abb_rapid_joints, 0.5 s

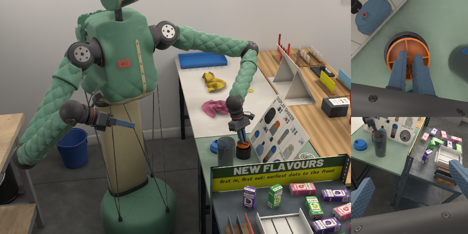R joints 32 47 -4 117 -76 81 -56, 690 -289 1290, 23 87 -44, 92 -5 39, 110. L joints 37 69 -61 125 -135 73 64, 620 373 897, 35 4 -94, 12 -99 0, 10. Torso joints 795. Base. Camera 1849 -757 2074, -73 43 -53, 53 85 -4
T_ROB_R: MoveAbsJ [32.5,46.6,-4.2,117.0,-75.8,81.0,-55.7], vmax, fine, tool0;
T_ROB_R: g_MoveTo 110.0;
T_ROB_L: MoveAbsJ [36.8,69.3,-60.7,125.2,-135.1,72.5,63.9], vmax, fine, tool0;
T_ROB_L: g_MoveTo 10.2;
Set_torso [794.8];
Set_base [0.0,0.0,0.0];

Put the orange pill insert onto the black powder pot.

T_ROB_L: MoveAbsJ [35.2,68.3,-61.4,123.1,-137.2,70.5,63.7], vmax, fine, tool0;
T_ROB_L: g_MoveTo 7.4;
